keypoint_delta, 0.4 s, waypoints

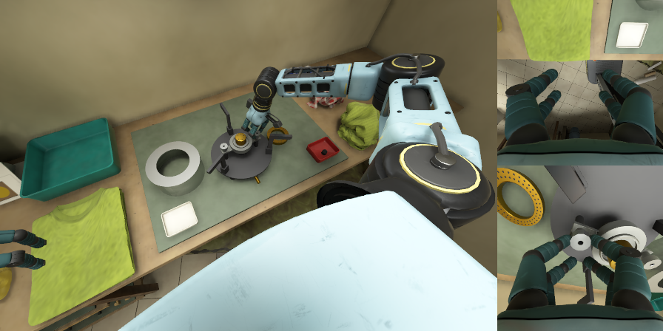R 21 537 483, -15 98 10, -65 -2 -76, 22, tips 19 -18 131, 19 20 131, -19 13 129, -19 -13 129. L -407 351 12, 2 100 1, 89 -2 46, 62, tips 19 39 131, 19 -39 131, -19 -39 131, -19 39 131. Base. Head -34 59. Camera 664, 0 86 51, 100 0 0

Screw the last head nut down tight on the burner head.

R494500496524499494529502540t500515495i500478491m500486495r500514495 L500500500504500502496500498t500500500i500500500m500500500r500500500 B500500500
